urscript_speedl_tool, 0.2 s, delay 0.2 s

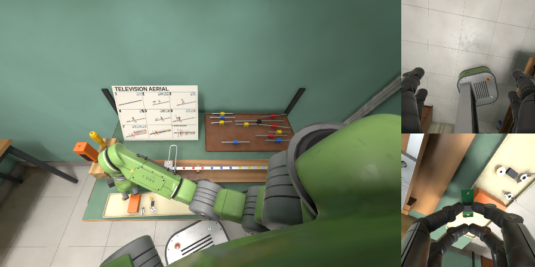R -301 679 182, -18 98 -11, 57 2 -82, 10, tips 19 -13 146, 18 13 146, -18 7 145, -18 -6 145. L -483 623 -310, 0 100 0, -15 0 99, 126, tips 18 74 147, 18 -74 147, -18 -74 147, -18 74 147. Base. Head -25 55. Camera 757, 0 82 57, 100 0 0

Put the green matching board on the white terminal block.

speedl(in_tool([0.201, 0.082, -0.100, -0.30, -0.07, -1.29]), a=5) # right
rq_move(255) # right
set_thumb([0.000, 0.002, -0.005]) # right
set_index([0.000, 0.006, 0.002]) # right
set_middle([0.000, 0.000, 0.000]) # right
set_ring([0.000, -0.003, 0.000]) # right
speedl(in_tool([0.000, 0.000, 0.000, 0.00, 0.00, 0.00]), a=5) # left
rq_move(0) # left
set_thumb([0.000, 0.000, 0.000]) # left
set_index([0.000, 0.000, 0.000]) # left
set_middle([0.000, 0.000, 0.000]) # left
set_ring([0.000, 0.000, 0.000]) # left
set_base([0.000, 0.000, 0.00])
set_head([0.00, 0.00])
